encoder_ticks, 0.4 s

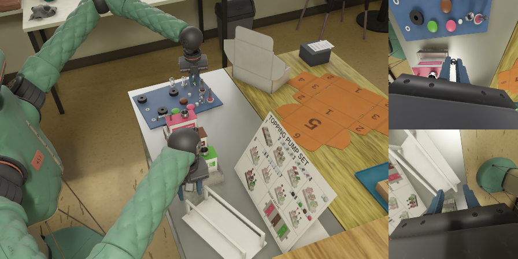R joints 119 59 -108 121 -74 89 -41, 639 -281 202, 0 0 -100, -99 -17 0, 46. L joints 122 51 -116 107 108 -84 137, 744 283 195, 0 0 -100, 100 -6 0, 14. Torso joints 521. Camera 597 -959 1082, 8 73 -68, 99 -16 -6
3406,2724,822,3424,1207,3063,1587,46,3435,2630,724,3265,3276,1094,3603,14,521

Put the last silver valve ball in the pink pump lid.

3407,2724,822,3423,1207,3063,1587,46,3428,2583,741,3346,3277,1130,3671,12,520
